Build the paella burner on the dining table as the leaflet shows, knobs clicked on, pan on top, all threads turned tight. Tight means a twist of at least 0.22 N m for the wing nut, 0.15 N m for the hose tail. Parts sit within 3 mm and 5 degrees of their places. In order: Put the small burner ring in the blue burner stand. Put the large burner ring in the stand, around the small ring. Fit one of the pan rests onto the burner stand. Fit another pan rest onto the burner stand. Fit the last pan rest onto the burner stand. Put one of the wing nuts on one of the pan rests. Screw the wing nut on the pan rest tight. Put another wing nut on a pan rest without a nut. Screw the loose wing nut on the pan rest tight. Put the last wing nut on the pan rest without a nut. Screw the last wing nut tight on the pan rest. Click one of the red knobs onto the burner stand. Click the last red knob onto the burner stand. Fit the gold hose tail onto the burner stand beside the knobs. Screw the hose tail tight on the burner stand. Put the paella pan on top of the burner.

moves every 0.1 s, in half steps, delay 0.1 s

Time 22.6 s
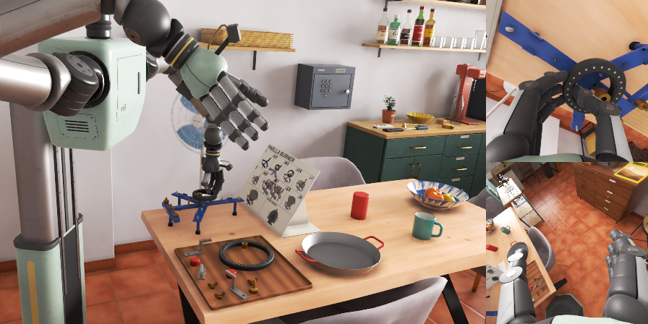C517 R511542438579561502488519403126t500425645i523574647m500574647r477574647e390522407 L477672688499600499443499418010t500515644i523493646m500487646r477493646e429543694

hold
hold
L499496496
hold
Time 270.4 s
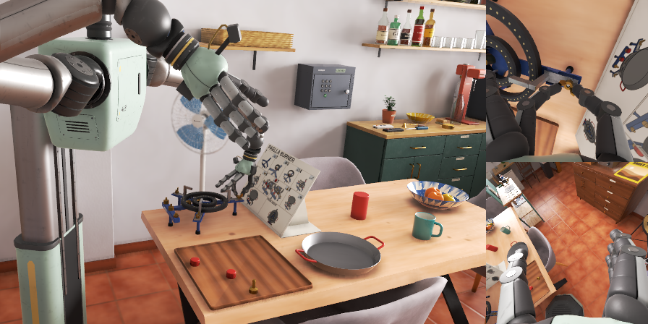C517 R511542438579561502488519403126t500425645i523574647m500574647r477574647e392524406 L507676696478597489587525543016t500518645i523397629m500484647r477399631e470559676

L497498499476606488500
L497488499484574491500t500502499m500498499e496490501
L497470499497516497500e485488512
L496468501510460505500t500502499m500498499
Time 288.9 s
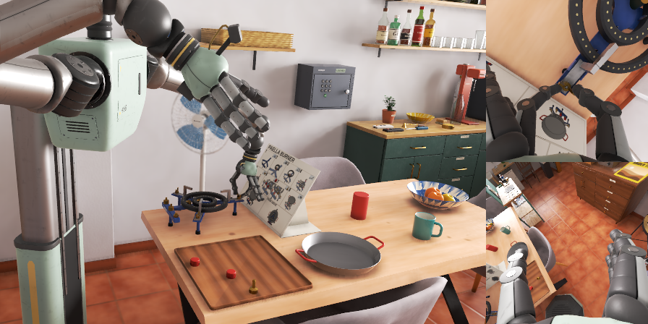C517 R511542438579561502488519403126t500425645i523574647m500574647r477574647e392525406 L507676696478597490418488557016t500518645i523397629m500484647r477402633e468566676

L500500500476608488500t500499500r500496496
L499498498476608488500
L499498498478606487500r500496496
L499498498477608485500
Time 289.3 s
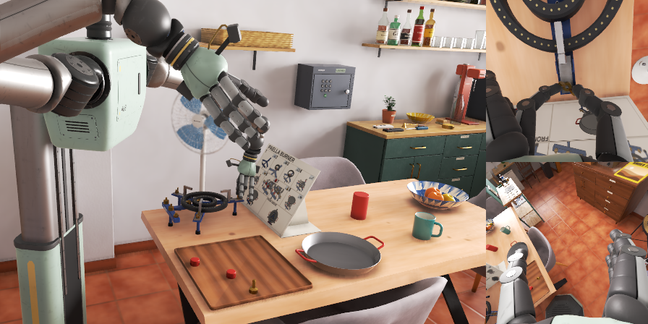C517 R511542438579561502488519403126t500425645i523574647m500574647r477574647e392525406 L507676696478597489485508599017t500518645i523397629m500483647r477402633e470562675

L497498499476606488500t500499499
L499500498476606488500
L499500498476608488500t500499499r500496496
L499498498478606487500
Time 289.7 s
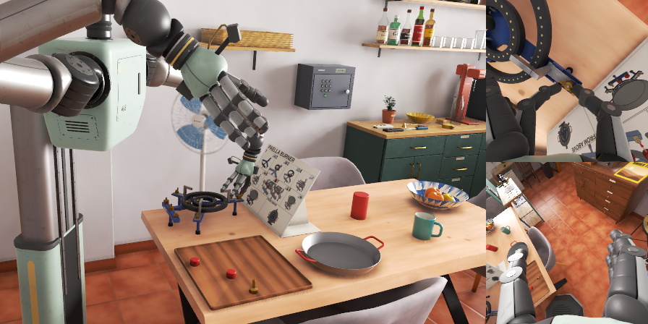C517 R511541438579561502488519403126t500425645i523574647m500574647r477574647e392525406 L507676696478597489562522575016t500518645i523397629m500483647r477402633e470560676

L497498499478606487500t500499500
L497498499478606487500e502500499
L497494499479598489500t500501500m500499500r500494494
L496480500490546495500t500502500m500498500e496498506
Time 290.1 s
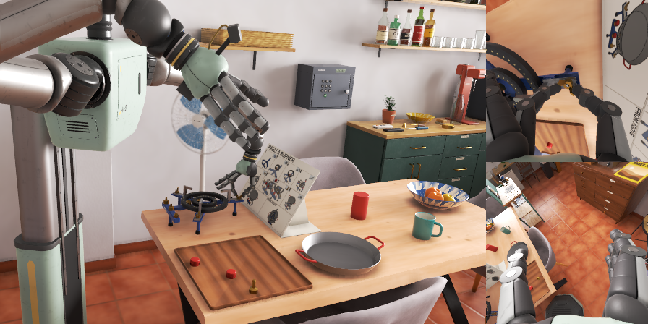C517 R511542438579561502488519403126t500425645i523574647m500574647r477574647e392524406 L507676696478597489597522503017t500518645i523397629m500483647r477402633e471558676

L497466499503486501500t500502500r500496496e488488513
L496474501514438508500r500496496
L498488501521406511500
L497498499524396512500r500496496
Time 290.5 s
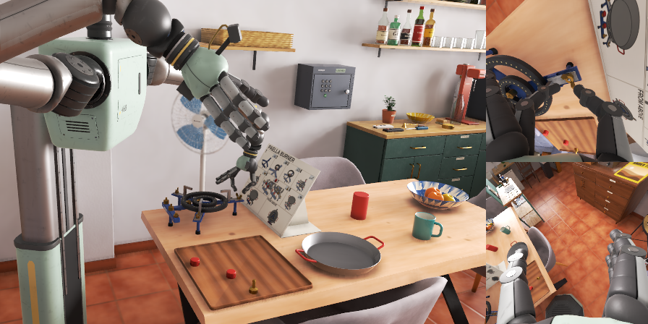C517 R511541438579561502488519403126t500425645i523574647m500574647r477574647e392525406 L507672696478597489597522503020t500520645i523397629m500482647r477402633e469556678

L497500499524394512500
L497500499524392512500
L497498499523394510500
L498498501523394510500r500496496
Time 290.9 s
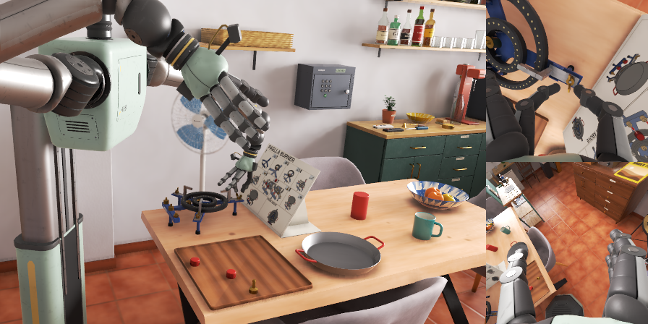C517 R511542438579561502488519403126t500425645i523574647m500574647r477574647e392525406 L507672696478597490554521582021t500520645i523397629m500481647r477402633e467560678

L496498501522394513500
L497498499522392513500
L499498498524394512500t500498500m500503500
L497498499524392512500t500497499i500501501m500505498
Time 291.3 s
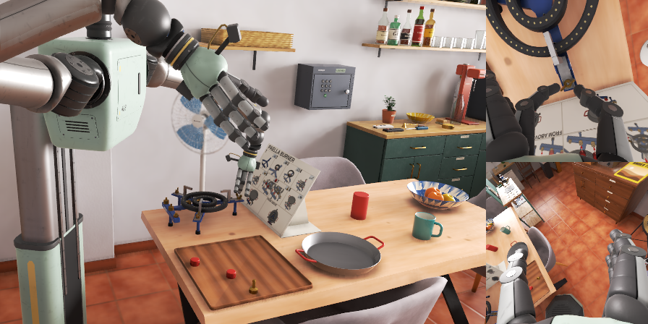C517 R511541438579561502488519403126t500425645i523574647m500574647r477574647e392525406 L507672696478597489486508599021t500520645i523397629m500481647r477402633e467562678

L497498499523394510500t500491497i500504504m500515494r500498498
L497498499523394510500t500499500i500501500m500502500r500495496
L497498499524394512500t500494498i500502501m500508497r500497497e505502496
L497498499522392513500t500503502i500498498m500493503r500496496
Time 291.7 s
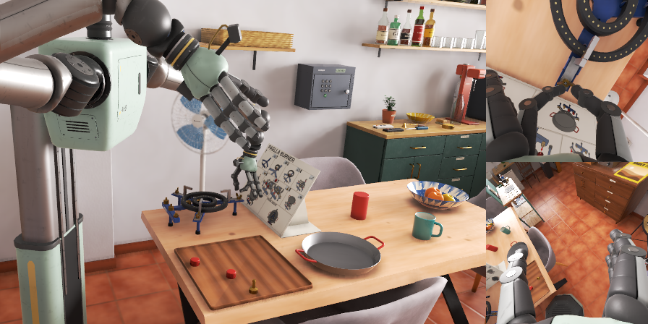C517 R511541438579561502488519403126t500425645i523574647m500574647r477574647e392525406 L507672696478597490414486549008t500515644i523400631m500490645r477402633e466564678

L499500498521402509500r500496496e506500498
L497518499510454505500r500496496
L497530499499506498500r500496496
L497524499497518497500t500501500
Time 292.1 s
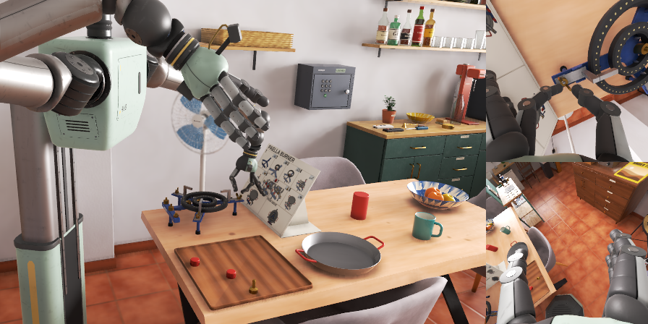C517 R511541438579561502488519403126t500425645i523574647m500574647r477574647e391524407 L507674696478597490402478500015t500517645i523397629m500485647r477402633e467566676

hold
hold
L497498499500500500500
Lr500496497
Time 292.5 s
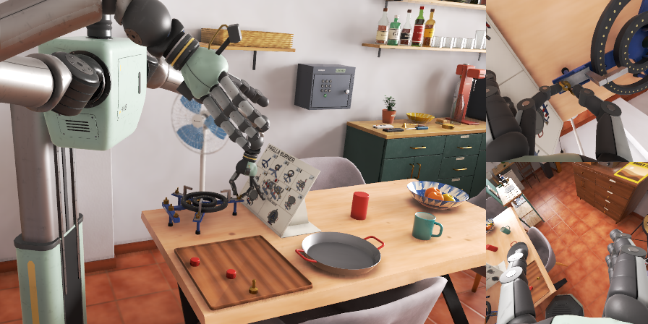C517 R511542438579561502488519403126t500425645i523574647m500574647r477574647e391524407 L507676696478597490402479506016t500518645i523397629m500484647r477403634e468567675

L498498501
hold
L498498501500504500500r500496496
L497498499494528496500r500496496
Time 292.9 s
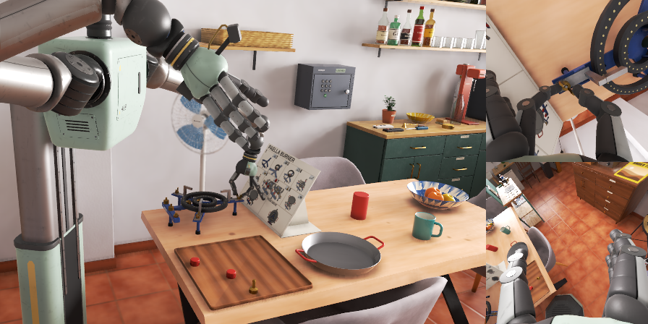C517 R511542438579561502488519403126t500425645i523574647m500574647r477574647e391524407 L507676696478597490403479507016t500518645i523397629m500484647r477401632e468567675

L497498499487556494500r500496496
L498498501485568493500r500496496e507488497
L499498498485570493500t500499500
L497498499486564492500
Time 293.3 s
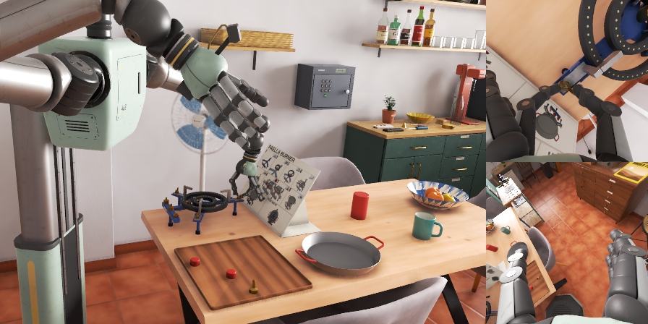C517 R511542438579561502488519403126t500425645i523574647m500574647r477574647e392524406 L507676696478597489410484541017t500518645i523397629m500483647r477401632e469565675

L498500501486560492500
L498500501486556492500t500498499m500501499
L500498500486558492500
L500498500489558494500
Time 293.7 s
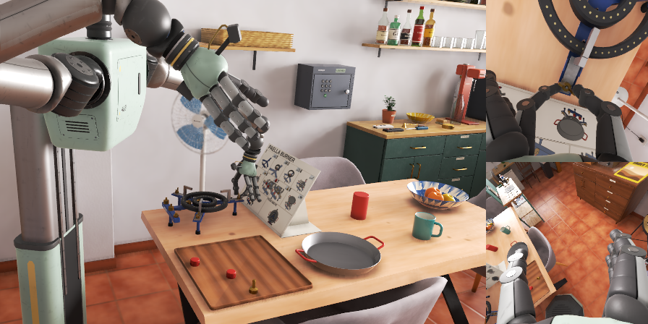C517 R511542438579561502488519403126t500425645i523574647m500574647r477574647e392525406 L507677696478597489438495578017t500518645i523397629m500483647r477401632e469564675

L499498498489558494500
L499498498487556494500m500501500
L499498498486556492500
L499500498488556492500m500502500
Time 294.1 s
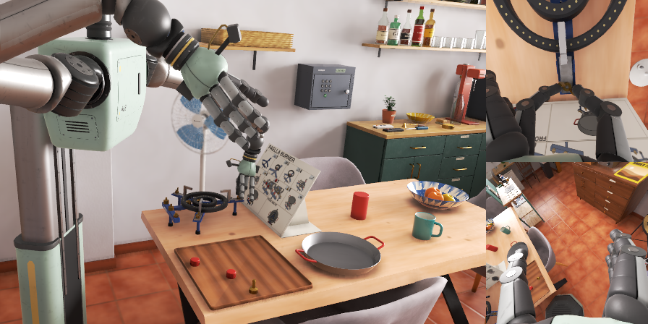C517 R511542438579561502488519403126t500425645i523574647m500574647r477574647e392525406 L507676696478597489477505597016t500518645i523397629m500484646r477401632e470562675

L499500498488558492500
L499500498487560494500
L499500498487558494500t500498500
L499500498487558494500
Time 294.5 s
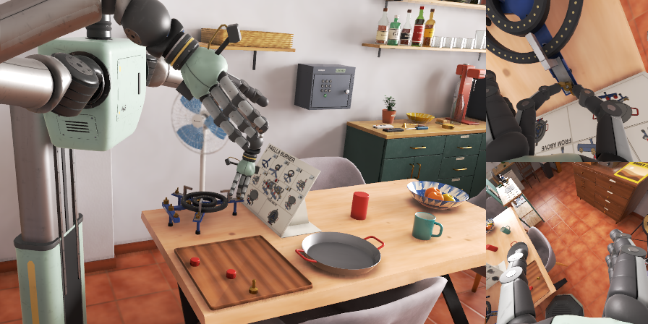C517 R511541438579561502488519403126t500425645i523574647m500574647r477574647e392525406 L507676696478597490525516595017t500518645i523397629m500483647r477401632e470560676

L499500498486558492500
L499500498486558492500m500504499
L499500496487556494500
L499500496492544495500
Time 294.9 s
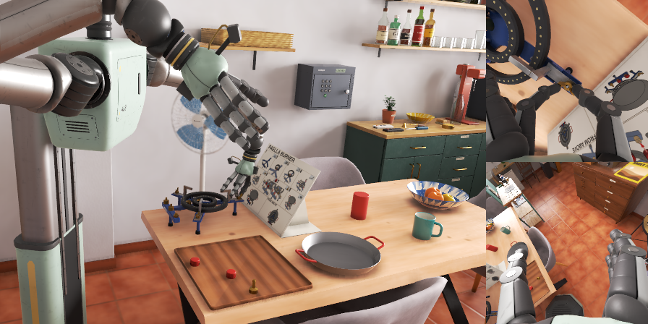C517 R511542438579561502488519403126t500425645i523574647m500574647r477574647e392525406 L507676697478597489563522575018t500518645i523397629m500482647r477401632e470559676

L499500496494530496500m500505498
L499500496495522498500m500506498
L497498499500498500500
hold
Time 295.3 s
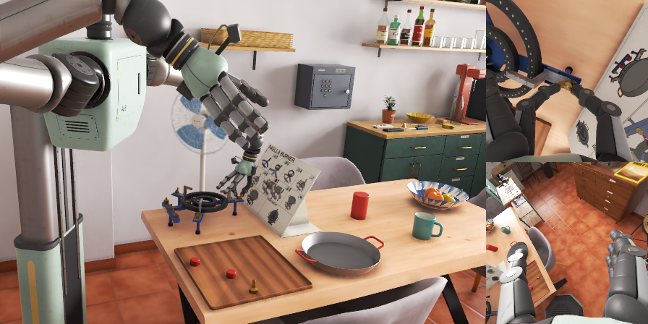C517 R511542438579561502488519403126t500425645i523574647m500574647r477574647e392525406 L507676697478597490577523560018t500518645i523397629m500482647r477401632e470558676

Lm500507498
hold
Lm500507497
hold
L500498500497510499500
L500498500497520497500m500507497
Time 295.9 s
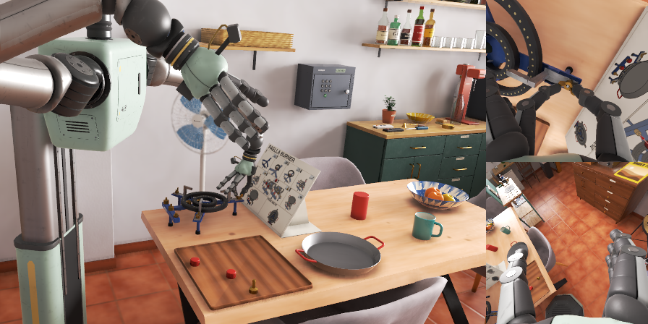C517 R511542438579561502488519403126t500425645i523574647m500574647r477574647e392525406 L507676697479597489575523562017t500518645i523397629m500483647r477401632e470558676

L497498499497518499500
L497500499m500509497
Lt500497499
Lm500509497
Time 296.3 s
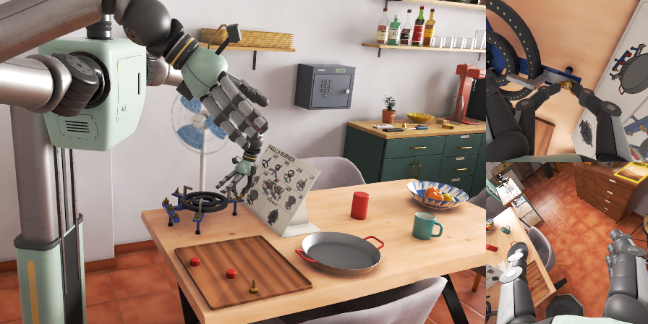C517 R511541438579561502488519403126t500425645i523574647m500574647r477574647e392525406 L507676697478597490579524557018t500518645i523397629m500482647r477401632e470558676

Lt500499499m500507498
L497500499503490501500t500500499
L497496499505476502500m500507497
L498470501504482500500t500503499m500503498
L499442496t500508499m500497498
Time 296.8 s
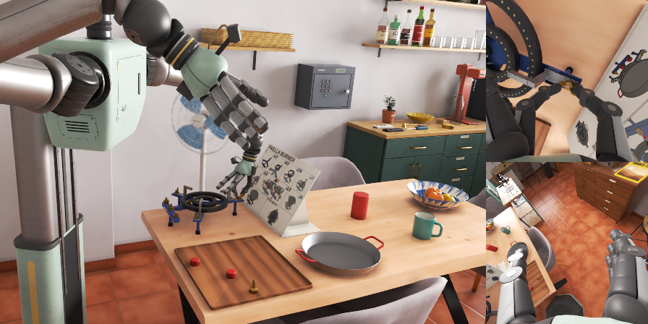C517 R511542438579561502488519403126t500425645i523574647m500574647r477574647e392525406 L507676696478597490573523564017t500519645i523397629m500484646r477401632e470558676

L489442476497514497500t500512500m500488501
L479462450495530491500m500486502
L476478436496536489500m500489502
L477486434496536489500
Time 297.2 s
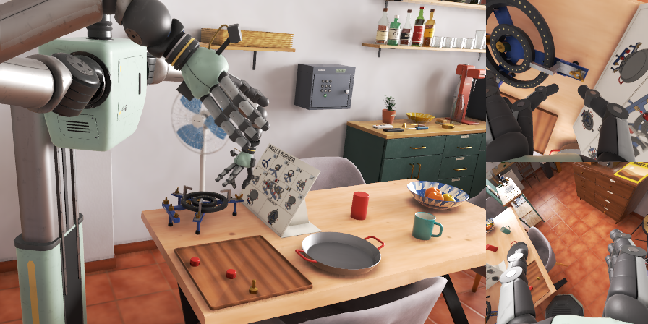C517 R511542438579561502488519403126t500425645i523574647m500574647r477574647e392525406 L505666691481598490579521558034t500528644i523397629m500477646r477401632e461550684

L478492431496536491500
L478494431496536491500
L478496431496538491500
L476496432496538491500
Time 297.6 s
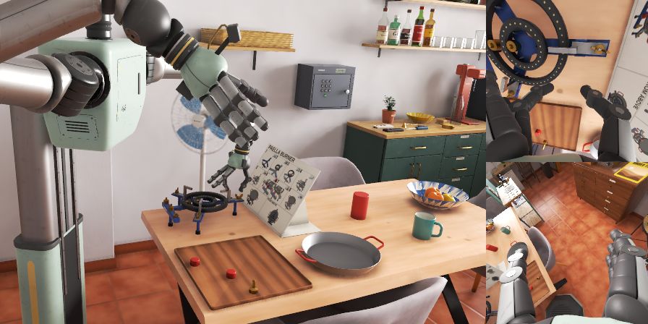C517 R511542438579561502488519403126t500425645i523574647m500574647r477574647e392525406 L500664674487599493594515530042t500531645i523397629m500471647r477401632e451547689

L474498433496536491500
L474498433496536491500
L476500432498536490500e496498501
L478502431498536490500e506498498
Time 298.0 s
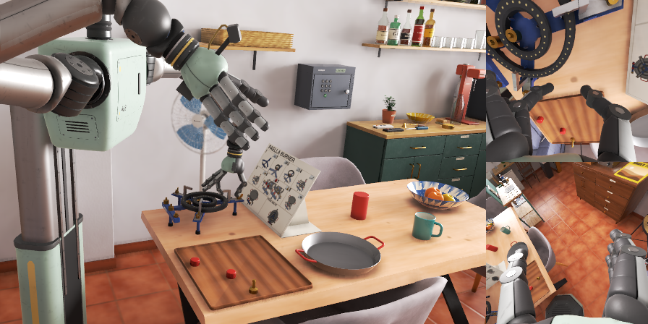C517 R511542438579561502488519403126t500425645i523574647m500574647r477574647e392525406 L496664661491599493599509505042t500531645i523397629m500471647r477401632e448547690

L477502429499536492500e511502496
L476502432501538491500e511506496
L476502432501538491500e517506494
L476504432501536491500e524504491
